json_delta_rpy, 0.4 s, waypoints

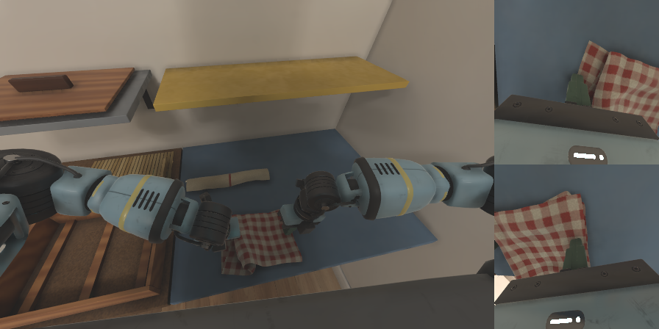R 379 -156 16, -1 21 -98, 10 -97 -21, 0. L 381 52 15, 24 2 -97, 9 -100 0, 0. Base. Head -6 47. Camera 174 -8 550, 68 -7 -73, -10 -100 0

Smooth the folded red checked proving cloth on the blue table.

{"right": {"position": {"x": 31.0, "y": -36.8, "z": -3.0}, "rotation": {"roll": -0.3, "pitch": 0.1, "yaw": -0.1}}, "left": {"position": {"x": 17.9, "y": 27.9, "z": -3.0}, "rotation": {"roll": 0.3, "pitch": 0.1, "yaw": 0.1}}, "base": {"forward": 0.2, "left": 0.0, "turn_left": 0.0}}
